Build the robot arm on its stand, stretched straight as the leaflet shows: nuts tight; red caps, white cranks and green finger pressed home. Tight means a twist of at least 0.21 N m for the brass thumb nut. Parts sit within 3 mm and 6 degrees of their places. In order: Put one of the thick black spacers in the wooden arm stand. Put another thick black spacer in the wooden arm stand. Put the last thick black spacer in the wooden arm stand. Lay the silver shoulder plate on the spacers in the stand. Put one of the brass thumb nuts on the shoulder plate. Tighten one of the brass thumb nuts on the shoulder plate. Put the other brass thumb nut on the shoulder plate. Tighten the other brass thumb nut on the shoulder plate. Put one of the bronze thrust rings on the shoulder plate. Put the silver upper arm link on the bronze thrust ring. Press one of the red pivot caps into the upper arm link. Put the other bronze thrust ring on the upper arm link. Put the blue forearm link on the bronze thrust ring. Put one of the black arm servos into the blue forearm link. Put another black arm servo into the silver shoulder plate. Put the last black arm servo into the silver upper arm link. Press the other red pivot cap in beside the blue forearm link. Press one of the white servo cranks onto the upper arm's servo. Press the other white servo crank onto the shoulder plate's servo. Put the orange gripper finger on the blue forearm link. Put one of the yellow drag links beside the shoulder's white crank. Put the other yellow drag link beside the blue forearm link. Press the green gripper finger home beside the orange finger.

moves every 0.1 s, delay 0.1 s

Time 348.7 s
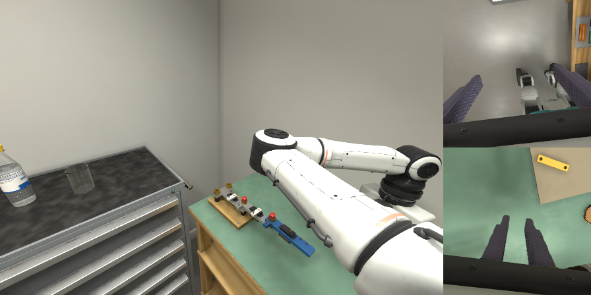C525 R598616333495600496523498403028e525543336 L414564264500600500576500565128e390509194 E460525

R526503475498534499500
R525503475498534499500
R525503474498534499500
R525503473497533499500
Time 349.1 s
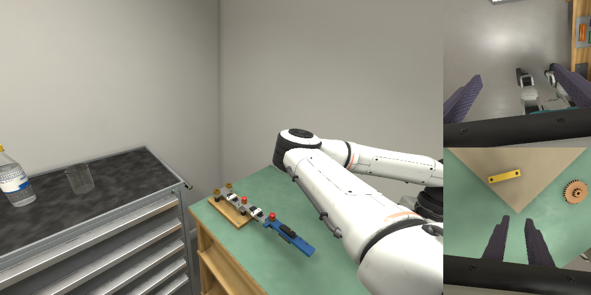C525 R609618322495600496471495405028e538544339 L414564264500600500576500565128e390509194 E460525

R526503472497532499500
R528503469498529498500
R534504462499518499500
R540505454499507499500e556506490
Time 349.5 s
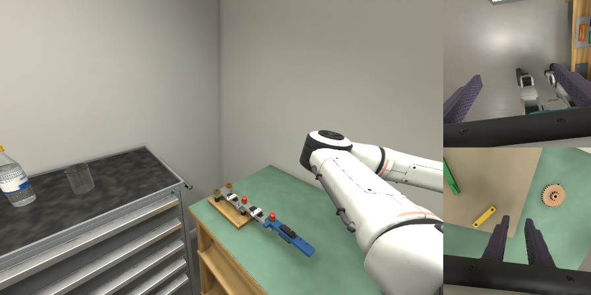C525 R622619309494600496432493427028e554545340 L414564264500600500576500565128e390509194 E460525

R542506449e559506484
R541505449e560503478
R540505449
R539506449
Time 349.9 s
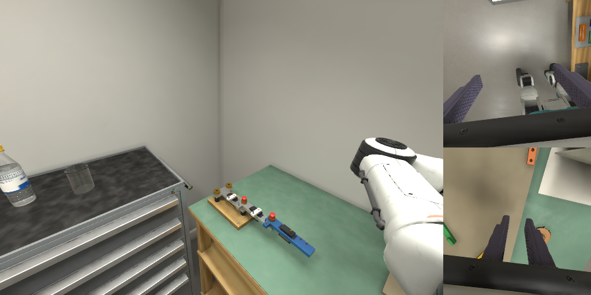C525 R640622287494600495429492430028e580547334 L414564264500600500576500565128e390509194 E460525

R535507453
R529509459
R521513469
R514517480
